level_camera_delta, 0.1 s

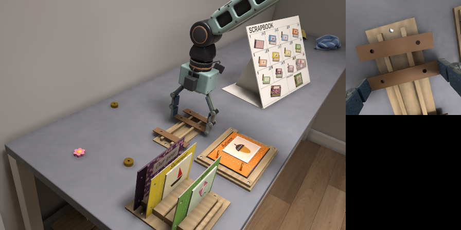R 111 496 769, 0 100 0, 81 0 -59, 114. Camera 519, 6 53 85, 99 -11 0

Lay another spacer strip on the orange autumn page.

R503487496500500500491
